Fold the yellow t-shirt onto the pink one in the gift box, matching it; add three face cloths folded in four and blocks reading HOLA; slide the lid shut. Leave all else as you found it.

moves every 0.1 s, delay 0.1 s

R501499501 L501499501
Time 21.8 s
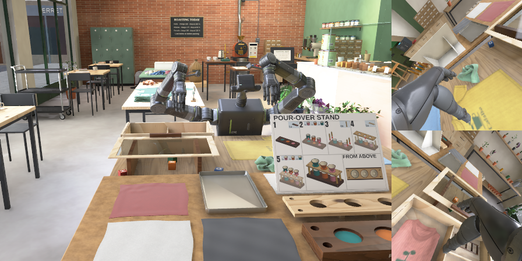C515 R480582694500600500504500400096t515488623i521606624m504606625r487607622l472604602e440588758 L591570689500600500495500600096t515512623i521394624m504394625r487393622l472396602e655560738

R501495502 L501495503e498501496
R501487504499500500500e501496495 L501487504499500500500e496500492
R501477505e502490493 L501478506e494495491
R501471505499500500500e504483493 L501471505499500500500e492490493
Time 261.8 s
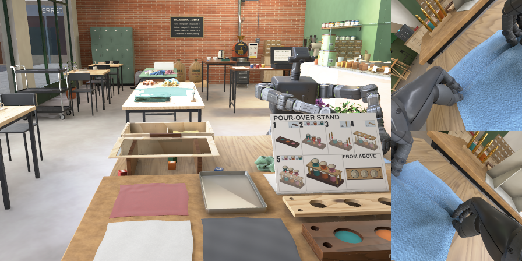C515 R684638673501600496518495402000t517546620i524559625m503556624r487553621l472555609e632585763 L735637677500600497502503600003t515467626i522449626m504449627r487451622l472451609e762574776

Lt504461483i497519491m501509494
Ri496476490r500499500l501499500 L500503502t507450473i497525487m501511493
R497503501r500499500
Rt504530482i496475489m502489496
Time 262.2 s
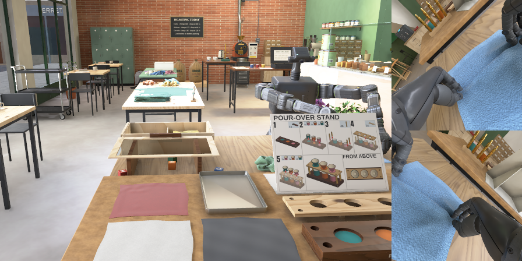C515 R684638673501600496519495402000t516546621i522559626m502556624r487552621l473554609e632585763 L735637677500600497502503600000t515462625i522448626m501449626r487453621l472451609e762574776

Rr500499500l500499500 Li496527486
Rt505531481m502489495r500499500 Lm504513493
R497503501i496475489l500499500
Rr500499500
R498502502l500499500 L500504501
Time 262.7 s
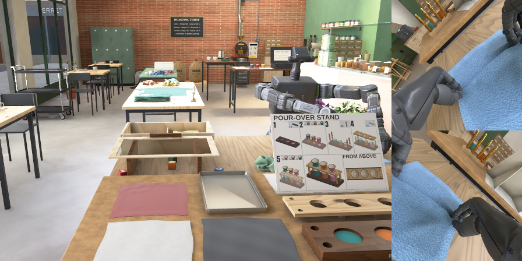C515 R684638673501600496518495402000t517546621i523558626m503555624r487551621l473553609e632585763 L735637677500600497502503600000t515462625i522448626m501449626r487453621l472451609e762574776

Ri496475488m502488495
L500503501
R497503501i496474488
hold
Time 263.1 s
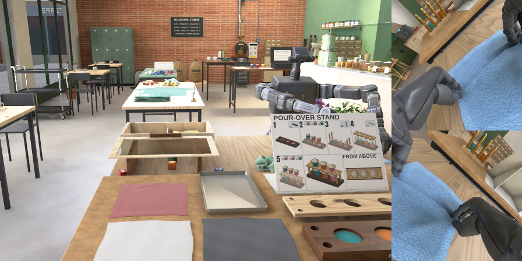C515 R684638673501600496518495402000t517545621i523558626m505555625r487549622l472552609e632585763 L735637677500600497502503600000t515462625i522448626m501449625r487453621l472451609e762574776

Rr500499500
Rt504532480
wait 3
R498498502 L500499502
R498494502 L500494502501500500500
R497487502501500500500 L501487502
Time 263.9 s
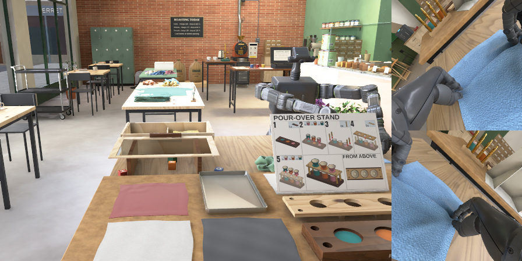C515 R684637673501600496518496402000t517545622i523558626m505555625r487549621l472552609e631584763 L735637677500600497502503600000t515462625i522448626m501450625r487453621l472451609e763574776

R497480502501500500500 L501480502
R498474503m500488494 L501475503
R499474504l500499500 L500475504t506454473
R498475504 L499475503500501500500
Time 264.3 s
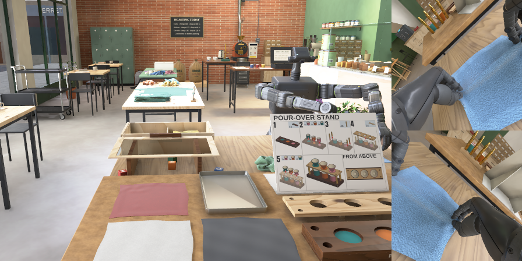C515 R684629673501600497518497402000t517545622i523558626m504555625r487549621l472552609e631580763 L735629678500600498502502600000t516462625i522448626m502450625r487453621l472451609e764570777

R497475504 L499475503
R497475506500501500500 L499476504i495528485
R498475507 L499475506499500500500e502486504
R498475508499501500500 L499475508498500500500e504486505
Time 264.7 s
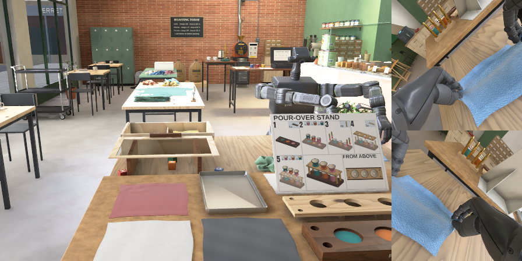C515 R683619675501600497517497402000t517545622i523558626m504555625r487549621l472551609e628574762 L735620679500600497503503600000t516461625i523447627m502450625r487453621l472451609e765566778

R498476510498500500500 L499475508498501500500i495529485
R498476511497500500500 L499476509498501500500
R498477511497500500500 L498476509497501500500
R498478511497501499500 L499478510497500500500
